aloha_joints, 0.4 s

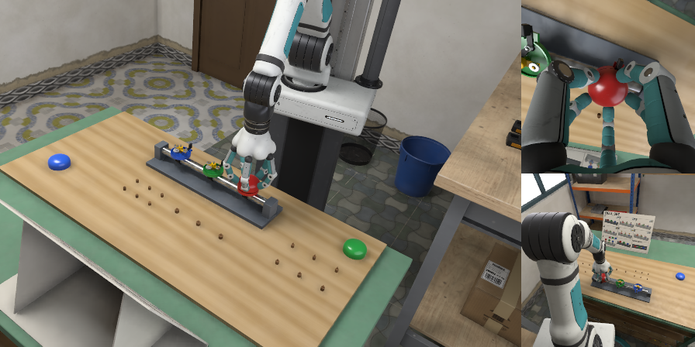R joints 1 15 125 0 40 -43, 481 -6 101, 0 0 -100, 74 67 0, 48, tips 0 -32 146, 30 -10 146, 19 26 146, -18 26 146, -31 -10 146. Torso joints 602. Base. Camera 1397 268 812, -78 -21 -58, -34 93 12
[0.015, 0.269, 2.178, -0.003, 0.694, -0.751, 0.31, 0.000, -0.032, 0.146, 0.030, -0.010, 0.146, 0.019, 0.026, 0.146, -0.018, 0.026, 0.146, -0.031, -0.010, 0.146, 0.602, 0.000, 0.000, 0.000]

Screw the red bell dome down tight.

[0.017, 0.270, 2.177, 0.001, 0.694, 0.089, 0.21, 0.000, -0.020, 0.141, 0.012, -0.003, 0.139, 0.009, 0.013, 0.139, -0.008, 0.011, 0.139, -0.015, -0.006, 0.139, 0.602, 0.000, 0.000, 0.000]
